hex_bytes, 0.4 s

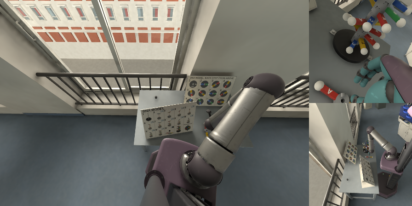R 471 835 250, 0 100 8, 100 0 1, 21, tips 15 29 125, 24 64 125, 7 65 125, -10 41 65, -21 39 59. Base. Camera 922, 0 86 51, 100 0 0

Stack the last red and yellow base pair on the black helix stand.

6B276E9017F18018CDC78800800800800800800800800800800800800800800800800800800
